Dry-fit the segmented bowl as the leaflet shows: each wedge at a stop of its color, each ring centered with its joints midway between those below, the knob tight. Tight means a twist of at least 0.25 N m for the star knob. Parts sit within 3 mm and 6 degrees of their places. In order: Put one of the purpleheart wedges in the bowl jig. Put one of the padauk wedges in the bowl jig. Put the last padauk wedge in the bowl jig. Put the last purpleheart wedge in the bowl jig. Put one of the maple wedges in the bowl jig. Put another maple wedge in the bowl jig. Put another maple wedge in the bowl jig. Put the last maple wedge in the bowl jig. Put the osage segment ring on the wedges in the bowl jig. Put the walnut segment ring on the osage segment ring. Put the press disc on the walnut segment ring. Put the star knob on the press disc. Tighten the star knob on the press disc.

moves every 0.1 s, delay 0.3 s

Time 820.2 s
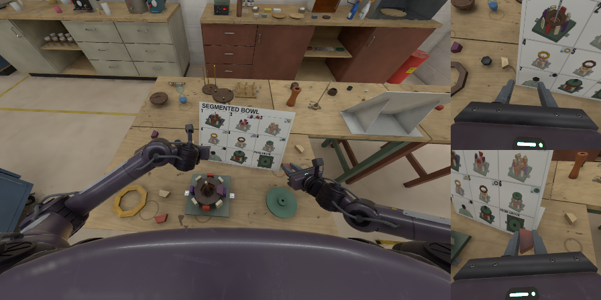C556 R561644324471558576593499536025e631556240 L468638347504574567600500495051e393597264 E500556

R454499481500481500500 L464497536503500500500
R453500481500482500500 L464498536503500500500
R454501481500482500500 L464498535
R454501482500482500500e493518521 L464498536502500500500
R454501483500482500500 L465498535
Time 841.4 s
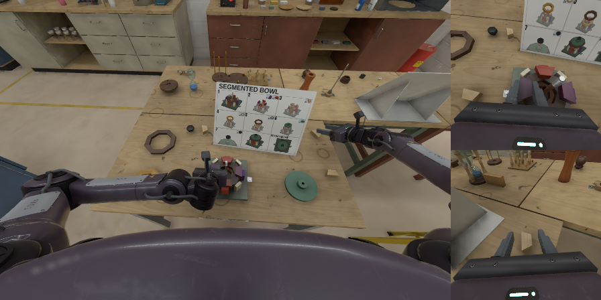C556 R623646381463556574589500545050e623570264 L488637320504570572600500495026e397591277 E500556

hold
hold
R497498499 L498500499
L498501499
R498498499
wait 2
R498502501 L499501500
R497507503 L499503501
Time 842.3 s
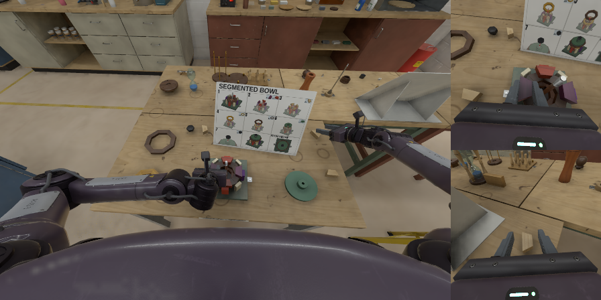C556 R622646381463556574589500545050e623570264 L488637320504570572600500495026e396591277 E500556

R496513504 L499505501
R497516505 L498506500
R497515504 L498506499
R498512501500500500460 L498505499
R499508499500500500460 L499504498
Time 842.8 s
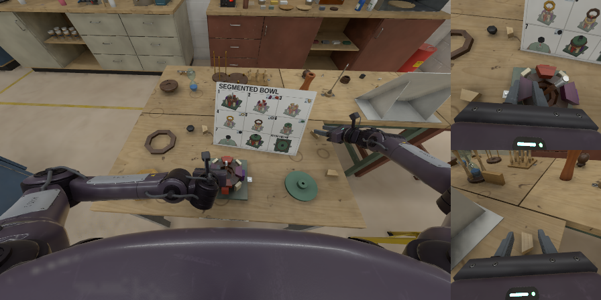C556 R621652383463556574589500545050e620573268 L488639320504570572600500495026e397589279 E500556

R499504499500501500460 L499502498500499500510
R499501499
hold
R499499499500500500460 L499500499
hold
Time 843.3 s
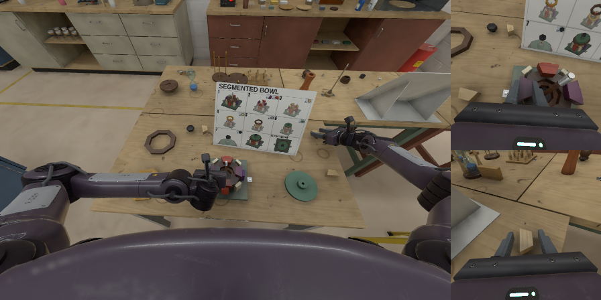C556 R621656384463556574590501544039e618576270 L487641320503570572600500495030e397588280 E500556

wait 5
R500494498 L499496499
R503487497500499500500 L499492499
R510476493501498500500 L497486502
R514467487501497500500 L493481508500501500535
R508457483500497500500 L485485523
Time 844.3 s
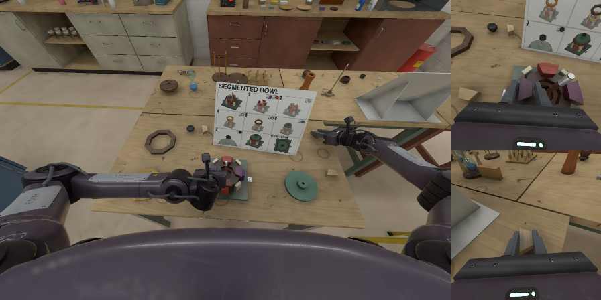C556 R621655384463557574590501545025e618575269 L487640320503570572600500495036e397590278 E500556

R497451482500496500500 L478492537
R485451481500496500500 L475499545
R476455481500496500500 L477504547502502499500
R470458482500496500500 L480506547504505499500e491486505
R466461482500496500500 L481506548506507499500e489480509
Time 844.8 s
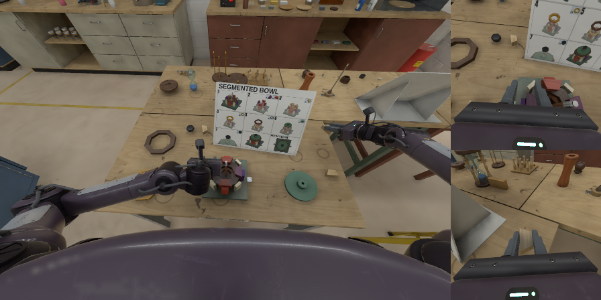C556 R624634377459556572587500549025e627562257 L480634333503570571600500495037e393599264 E500556

R461464482500496500500 L483508548506508499500
R459467481500496500500 L484508548507508499500
R457469482500496500500 L487508548507508498500
R455472483500495500500 L489508548506508498500
R454476483500495500500 L496507546505508498500
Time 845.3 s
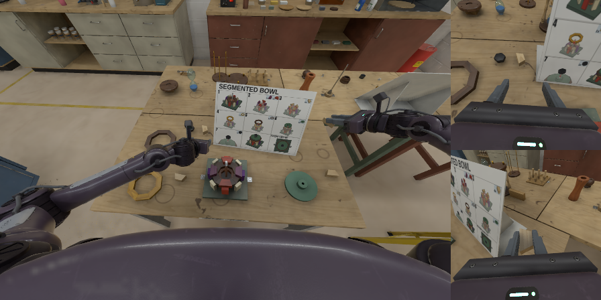C556 R607613367455557569584500555025e631552243 L470639359512564576599500484071e390591267 E500556

R453478483500496500500 L502506542504506499500
R452480482500496500500 L509507531
R451482481500496500500 L512508521
R450484482500496501500 L509507510
R449486482500496501500 L503505503
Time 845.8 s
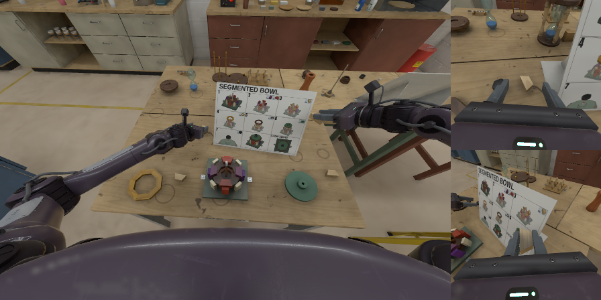C556 R582600357450557565579499561025e632549237 L467643384523557579596500472071e397592275 E500556

R448489482500496500500
R447492482500497500500
R448495482500498500500 L500499499
R449498482
R450500482
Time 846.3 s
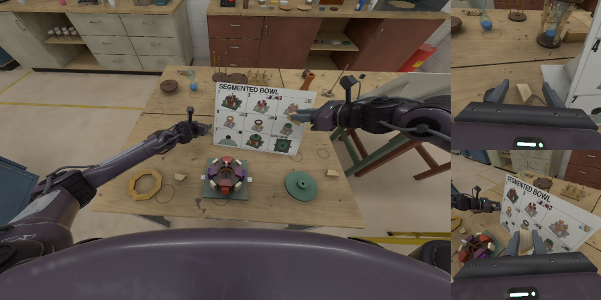C556 R555593348445557562575500566025e631550241 L470646388523557579596500472071e400594278 E500556

R450503481e494512534
R449506480e489514540
R450508480e486516543
R452513480e482518544
R453516480
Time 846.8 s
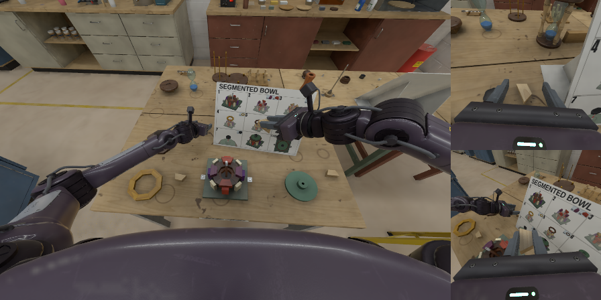C556 R527593338445557561574500567025e628556257 L471646388523557579596500472071e400594278 E500556

R455520479
R458524477
R463529477
R467533476
R475536477e486525504
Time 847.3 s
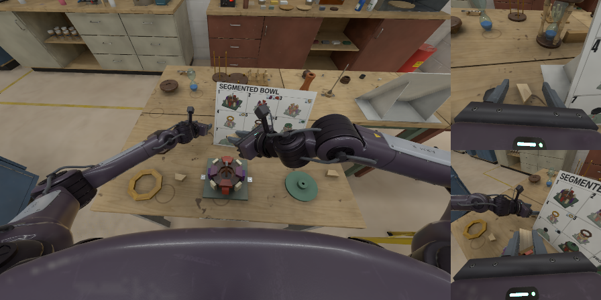C556 R501602327445557561574500567025e615568279 L471646388523557579596500472071e401594278 E500556

R484538478e492518499
R495536481e495512497
R501533484e496509498
R504526488
R505520491
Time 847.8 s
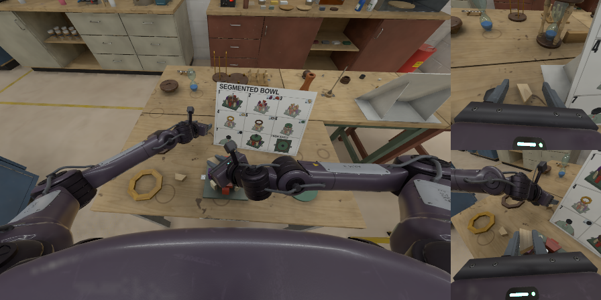C556 R487622314445557560574500567025e607581282 L471646388523557579596500472071e401594278 E500556

R504513494
R502508497
hold
hold
hold
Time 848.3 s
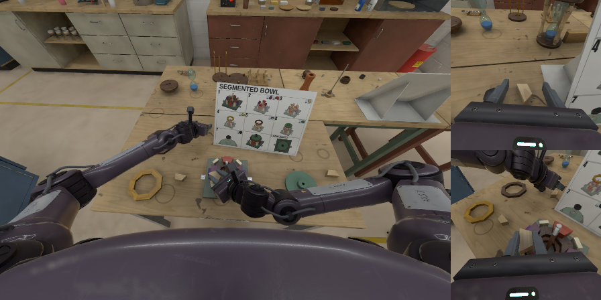C556 R489634310445557561574500567025e606584281 L471646388523557579596500472071e401594278 E500556

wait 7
R500500498
R501501498
hold
R501500498
hold
hold
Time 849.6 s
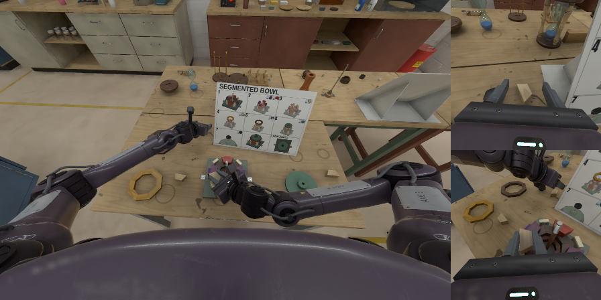C556 R489635310444557561574500567025e606584281 L471646388523557579596500472071e401594278 E500556

R500500499500501500500 L501503501501500500500
R500501500 L502508503
R500504500 L502513505
R501506499 L502516506
R502507499 L502515503
R502506500 L502512501501500500460
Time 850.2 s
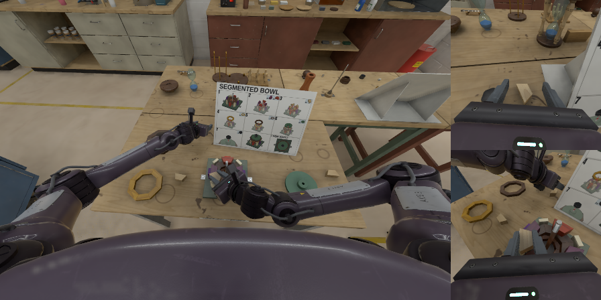C556 R489635310445557561574500567025e606585281 L471650390523556579596500472071e403595279 E500556

R501506500 L500508500501500500460
R501507499 L500505499500500499460
R500506498
R499504498 L500500499500500500460
R499503498 L500499499500500500460
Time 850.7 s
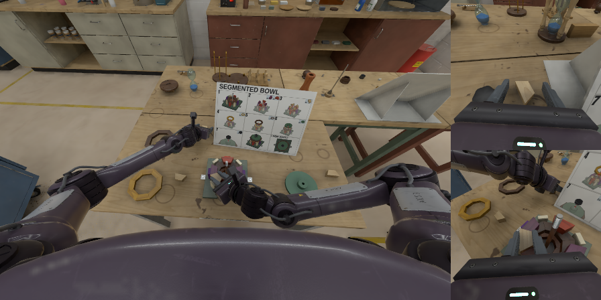C556 R490639310445557561574500567025e606586280 L472656391524556580596500472055e406597280 E500556

R500502499500500501510
hold
hold
hold
hold
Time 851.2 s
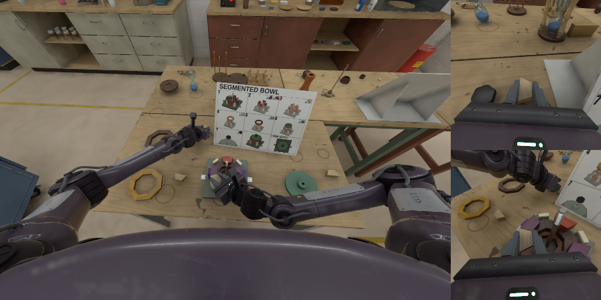C556 R490641310444556561574501567025e605587280 L472657391524556579596499472026e406597279 E500556

hold
hold
hold
R500500498
hold
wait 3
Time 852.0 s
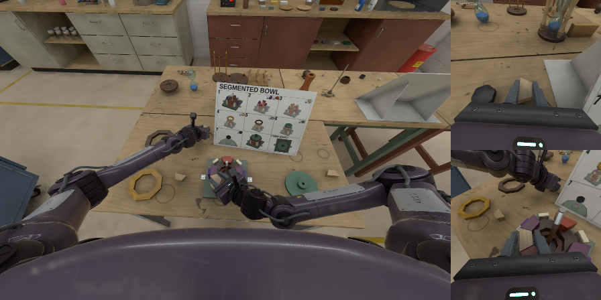C556 R490641310445556561574501567035e605587280 L472657391524556579596499472026e406597279 E500556

hold
L501498499
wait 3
R500496499 L500495500
R500491499 L498490500
R499482499500499499500 L493481501
R497473499500498499500e505486505 L489474498
R495464503500495500500e508475508 L490473484
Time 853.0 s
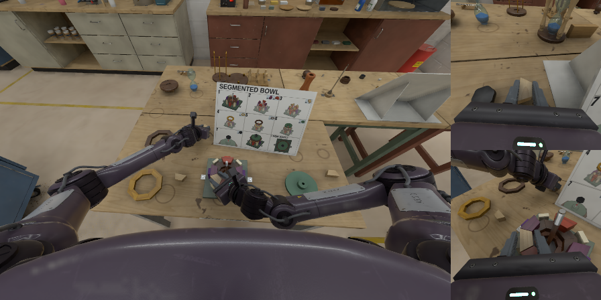C556 R490639310445556561575501567035e606586280 L472655392524556579596499472026e405596280 E500556

R495459507500492500515e511471506 L494475468
R505462515500491499500e516468500 L500478458500503500500
R519469524499491499500 L505480454500507500500
R531478527499490499500 L510483453500511501500
R538487527499490499500 L514484453500515501500
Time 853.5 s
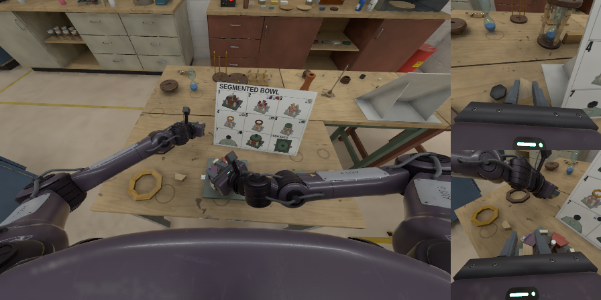C556 R489621314439557555567500574035e611573282 L468641380525556579595499470026e394591272 E500556

R542493525499490499500 L517485452500517500500
R544498523499490499500 L518485452500517500500
R545502519500490499500 L520486452500517500500
R546504516500490500500 L523488453500516500500
R547507513499490499500 L524490456500516500500
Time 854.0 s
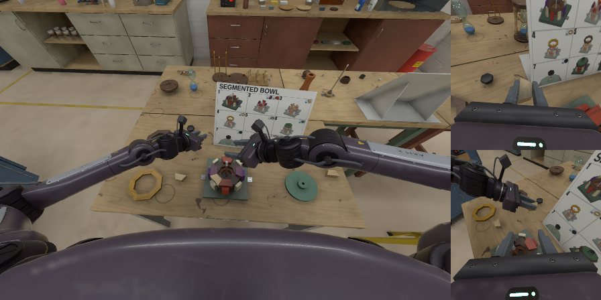C556 R509614329431559542552500585050e624560267 L475632355544556570584500446026e382582262 E500556

R547508512500491499500 L524493461500514500500
R547510510500491499500 L523499468500510500500
R548511507500490499500 L520505476
R548511505500490499500 L516510486
R548512503499490499500 L512513494
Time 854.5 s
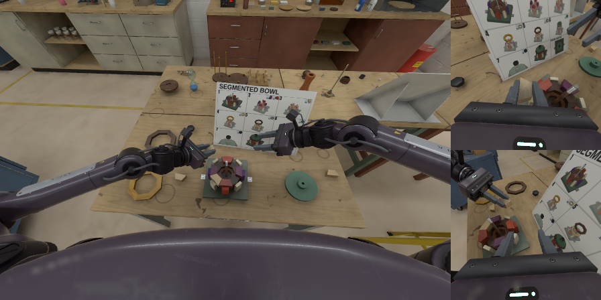C556 R535618337425560529536500593050e629556256 L488628333561556556568501426026e379579258 E500556

R548513501499490499500 L506511498
R547513500500491499500 L501506499
R545512499500492499500e497497512
R541511499500494499500
R534509500500497499500
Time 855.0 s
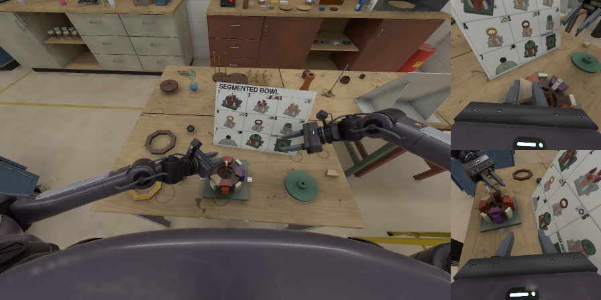C556 R562625339422561514518500598050e628556256 L493634329561556556567501426026e381584258 E500556

R527509499
R518506500
R511504501 L499500499
R505501501
hold
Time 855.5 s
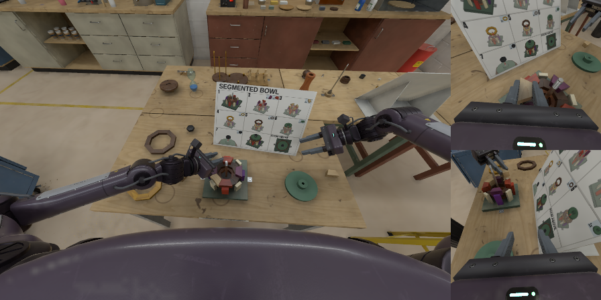C556 R580630340422561510512500599050e627555260 L493634329561556556567501426026e381584258 E500556

hold
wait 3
R498499500 L498499499
hold
hold
L499500499
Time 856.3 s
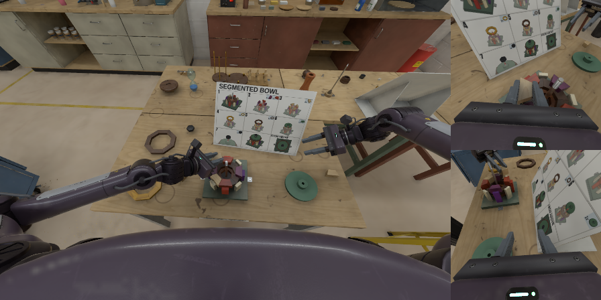C556 R581631341422562510512500599050e627555261 L493634329561556556567501426026e381584258 E500556

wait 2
L499502499499500499500
L500504500499500498500
L500505499
L500506498
L500507497
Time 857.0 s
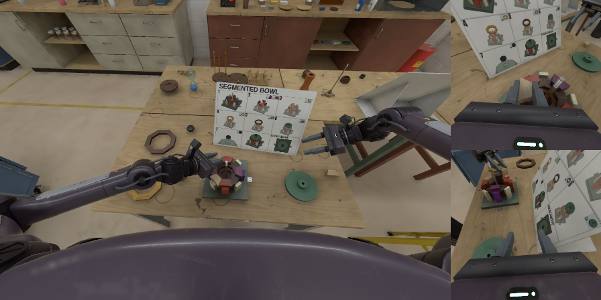C556 R581631341422562510512500599050e627555261 L493635330562556555567499426026e381584258 E500556

L501507497
L500507498
L499506499
L499505499
L499504499
